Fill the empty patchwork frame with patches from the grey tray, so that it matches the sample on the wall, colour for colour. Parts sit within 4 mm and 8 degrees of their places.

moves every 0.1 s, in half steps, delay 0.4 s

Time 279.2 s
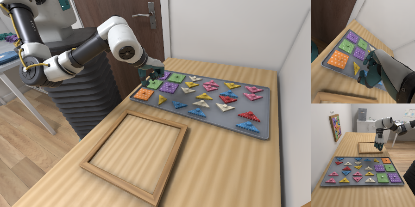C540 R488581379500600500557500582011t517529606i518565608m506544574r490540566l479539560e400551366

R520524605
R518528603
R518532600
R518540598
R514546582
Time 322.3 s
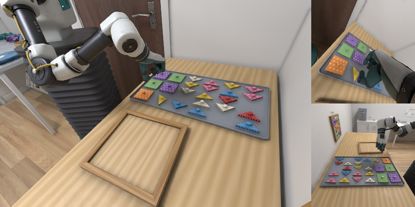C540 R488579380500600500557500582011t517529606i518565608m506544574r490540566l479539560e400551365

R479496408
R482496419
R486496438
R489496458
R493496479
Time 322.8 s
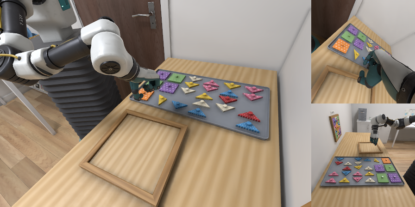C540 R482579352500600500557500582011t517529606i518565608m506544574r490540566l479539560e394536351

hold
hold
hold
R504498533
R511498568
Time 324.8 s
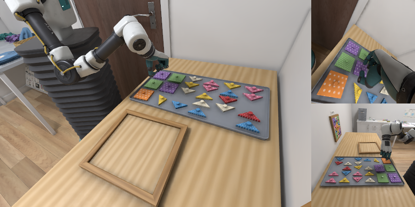C540 R493585404500600500557500582011t517529606i518565608m506544574r490540566l479539560e407563388

R513550575
R507548549
R503538525
R501522510
hold
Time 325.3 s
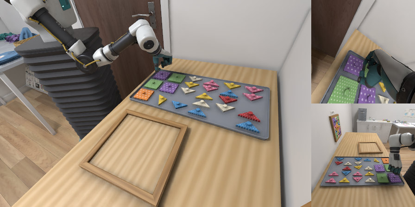C540 R498596430500600500557500582011t517529606i518565608m506544574r490540566l479539560e412567419

hold
hold
R497494503
R497486503
R499466501
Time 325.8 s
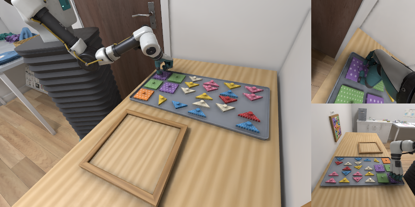C540 R500603435500600500557500582011t517529606i518565608m506544574r490540566l479539560e411567425

R500444500
R497430494
R494426486
R492424463
R486424441
R480444415
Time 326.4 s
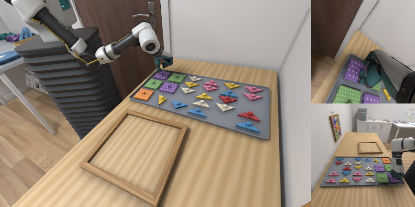C540 R500597435500600500557500582011t517529606i518565608m506544574r490540566l479539560e412567426

R479464402
R476484394
R476492394
R473498394
R475496395
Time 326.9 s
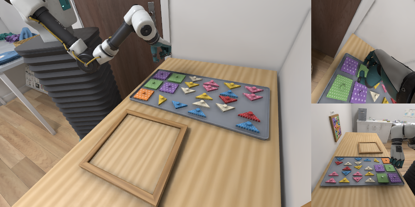C540 R497580424501600500557500582011t517529606i518565608m506544574r490540566l479539560e415565414

R476498394
R477496393
R476498394
R475496393
R475496393
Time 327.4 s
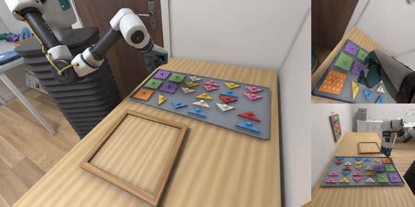C540 R491579396500600500557500582011t517529606i518565608m506544574r490540566l479539560e407560382

R476496391
R476498394
R477496395
R479496405
R482496419
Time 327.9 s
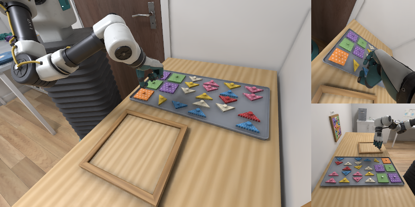C540 R486578369500600500557500582011t517529606i518565608m506544574r490540566l479539560e397545358

R484496439
R489496458
R493496479
hold
hold
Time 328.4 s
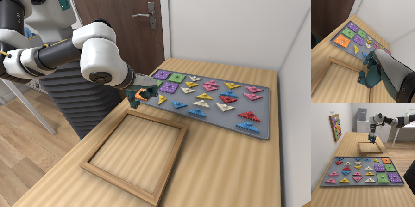C540 R480579344500600500557500582011t517529606i518565608m506544574r490540566l479539560e394533349

hold
R506498534
R511498568
R517498599
R520498610
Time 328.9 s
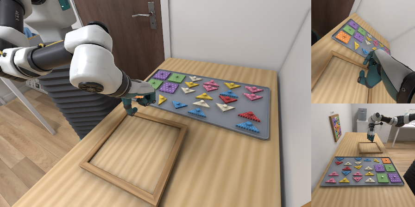C540 R479578337500600500557500582011t517529606i518565608m506544574r490540566l479539560e395531348

R523502619
R523504619
R524506617
R524508617
R524510617
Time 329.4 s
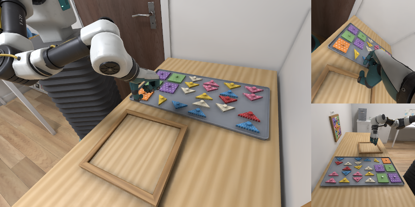C540 R483579357500600500557500582011t517529606i518565608m506544574r490540566l479539560e394537351

R523514619
R523516619
R521518617
R521522615
R521528615
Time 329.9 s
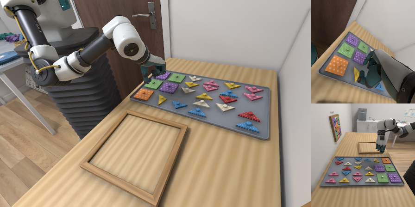C540 R489582387500600500557500582011t517529606i518565608m506544574r490540566l479539560e401554370

R521534612
R521540609
R517546593
R513550578
R507548549
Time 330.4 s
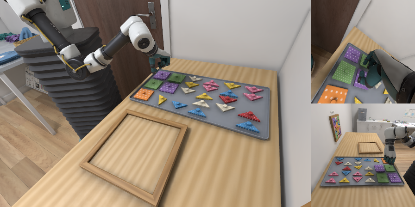C540 R495589416500600500557500582011t517529606i518565608m506544574r490540566l479539560e410566402

R503540528
R500522511
R499506504
hold
hold
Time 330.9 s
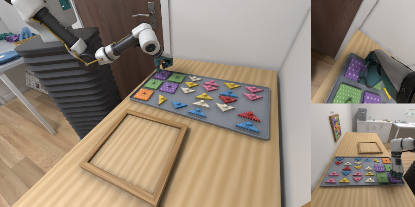C540 R499601435499600500557500582011t517529606i518565608m506544574r490540566l479539560e412567425

hold
R499494501
R499488501
R499466501
R499444501
R499430496
R494426486
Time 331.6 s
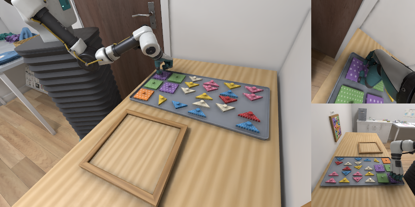C540 R499603435500600500557500582011t517529606i518565608m506544574r490540566l479539560e411567426

R492424463
R487424439
R482444417
R476464402
R475484395
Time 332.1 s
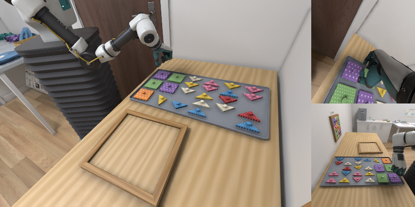C540 R499588433500600500557500582011t517529606i518565608m506544574r490540566l479539560e414566425

R476492394
R476498394
R475496393
R475498393
R476496394
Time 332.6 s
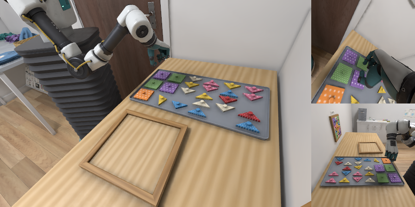C540 R494579410500600500557500582011t517529606i518565608m506544574r490540566l479539560e413564401

R476498394
R476496394
R476496394
R476496394
R476498394
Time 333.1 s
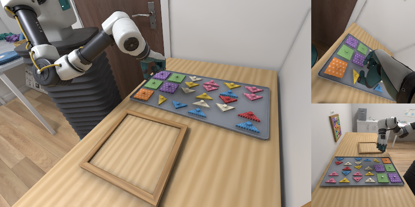C540 R488578383500600500557500582011t517529606i518565608m506544574r490540566l479539560e402554370

R476496394
R480496407
R482496419
R484496439
R487496459
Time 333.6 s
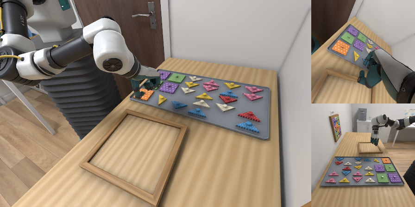C540 R483579355500600500557500582011t517529606i518565608m506544574r490540566l479539560e395539352

R493496479
hold
hold
hold
R506498534
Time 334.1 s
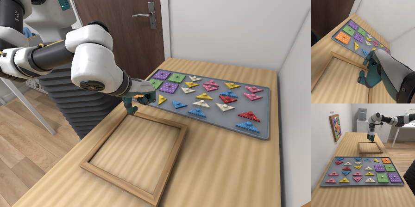C540 R479578338500600500557500582011t517529606i518565608m506544574r490540566l479539560e395532348

R511498568
R518498598
R521498612
R523502619
R523504619
R524508620
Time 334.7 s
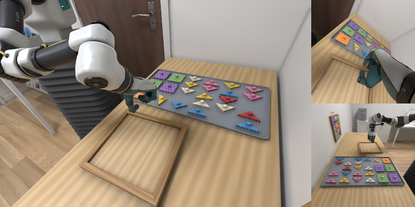C540 R480579343500600500557500582011t517529606i518565608m506544574r490540566l479539560e394533349

R524508620
R524510620
R523512619
R523516616
R521518615
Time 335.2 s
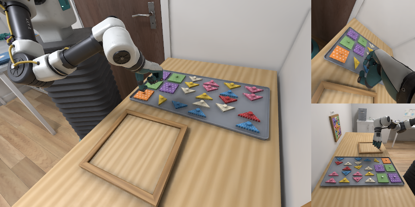C540 R486580372500600500557500582011t517529606i518565608m506544574r490540566l479539560e398547360

R523524616
R521528615
R521534615
R520538607
R517546596
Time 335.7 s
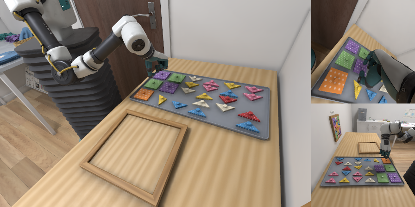C540 R492585401500600500557500582011t517529606i518565608m506544574r490540566l479539560e407563389

R513550575
R507548549
R504540527
R500522511
hold
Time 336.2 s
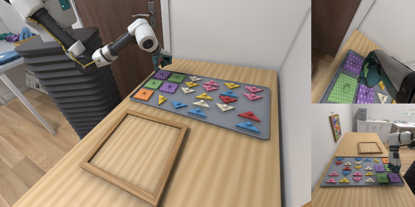C540 R498594428500600500557500582011t517529606i518565608m506544574r490540566l479539560e412567419

R499498501
hold
hold
R499494501
R499486501
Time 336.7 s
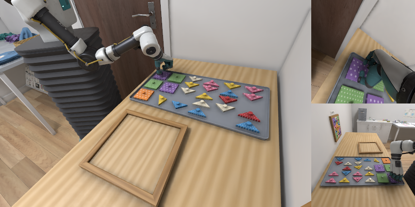C540 R499603435500600500557500582011t517529606i518565608m506544574r490540566l479539560e411567426

R499464501
R497444500
R496430496
R494428486
R492422463
R487424439
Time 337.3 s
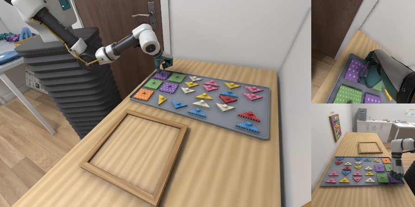C540 R499599435500600500557500582011t517529606i518565608m506544574r490540566l479539560e412567426

R482442417
R479464402
R475484395
R475494395
R475498393
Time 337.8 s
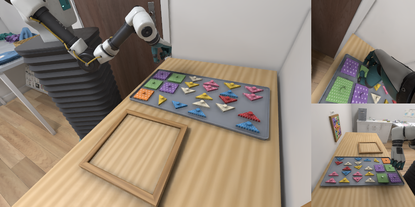C540 R498581426500600500557500582011t517529606i518565608m506544574r490540566l479539560e415566419

R476496394
R476496394
R476498394
R476498394
R476496394
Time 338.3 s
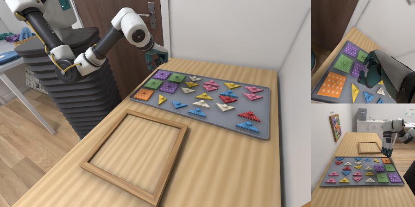C540 R492579399500600500557500582011t517529606i518565608m506544574r490540566l479539560e409562388

R476496394
R475496393
R476498394
R477496395
R479496405
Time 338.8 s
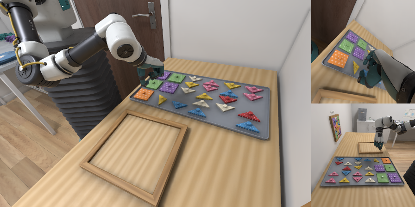C540 R486578372500600500557500582011t517529606i518565608m506544574r490540566l479539560e399548362

R480496418
R484496439
R489496458
R493496479
hold
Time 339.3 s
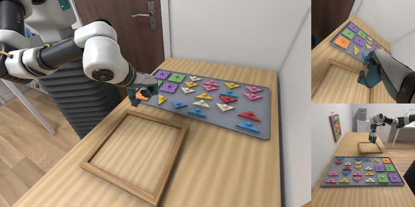C540 R481579346500600500557500582011t517529606i518565608m506544574r490540566l479539560e394534350

hold
hold
R504496533
R513498566
R518500598
R521500612
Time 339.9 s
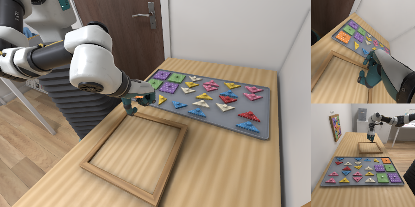C540 R479579338500600500557500582011t517529606i518565608m506544574r490540566l479539560e395531348

R523502619
R524504620
R524506620
R523508619
R521510617
